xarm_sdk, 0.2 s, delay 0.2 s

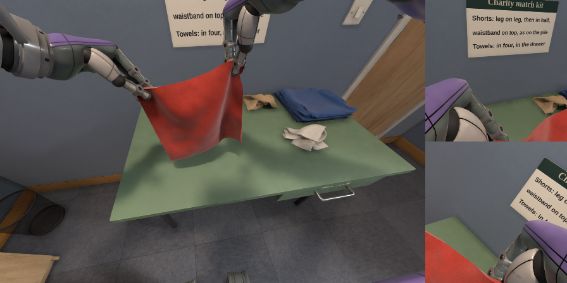R 476 -97 1130, 11 9 -99, 94 32 13, 0, tips 13 38 125, 23 48 125, 5 50 127, -13 47 122. L 472 84 1095, 3 -60 -80, -99 6 -8, 0, tips 14 -37 125, 22 -52 126, 4 -49 126, -12 -47 122. Base. Head -9 49. Camera 181 -12 1245, 65 -10 -75, -15 -99 0
right.set_servo_cartesian([476.3, -96.8, 1130.3, 172.6, -3.0, 109.4])
right.set_gripper_position(0)
right.move_thumb(12.9, 37.8, 125.1)
right.move_index(23.0, 48.0, 125.0)
right.move_middle(4.7, 50.2, 126.6)
right.move_ring(-12.8, 46.9, 121.7)
left.set_servo_cartesian([472.1, 84.2, 1095.1, -174.0, -36.6, -96.8])
left.set_gripper_position(0)
left.move_thumb(13.9, -37.0, 125.4)
left.move_index(21.6, -51.8, 126.1)
left.move_middle(4.1, -49.2, 126.0)
left.move_ring(-12.3, -46.9, 121.7)
base.move(0.0, 0.0, 0.0)
head.move(-8.7, 48.7)

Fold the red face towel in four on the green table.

right.set_servo_cartesian([475.7, -100.3, 1115.8, 174.4, -7.0, 94.5])
right.move_thumb(16.7, 58.4, 117.7)
right.move_index(20.1, 36.9, 120.8)
right.move_middle(4.9, 42.0, 122.4)
right.move_ring(-12.7, 46.8, 121.7)
left.set_servo_cartesian([472.6, 92.9, 1109.8, -174.3, -29.5, -93.1])
left.set_gripper_position(3)
left.move_thumb(17.0, -59.4, 116.9)
left.move_index(20.1, -38.3, 120.3)
left.move_middle(4.7, -41.6, 121.9)
left.move_ring(-12.2, -47.6, 121.7)
base.move(0.0, -0.2, 0.0)
